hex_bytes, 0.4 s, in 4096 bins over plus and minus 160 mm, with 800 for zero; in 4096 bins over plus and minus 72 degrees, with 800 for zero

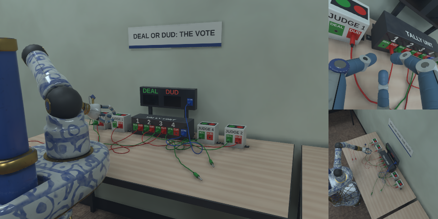R -302 356 1471, 70 41 59, 68 -11 -73, 26, tips 0 -21 147, 19 11 147, -18 11 147. Base. Camera 489, 0 21 98, 100 2 0

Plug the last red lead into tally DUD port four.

72CE10506481A3DC25D03800800800800800800800800800800800800
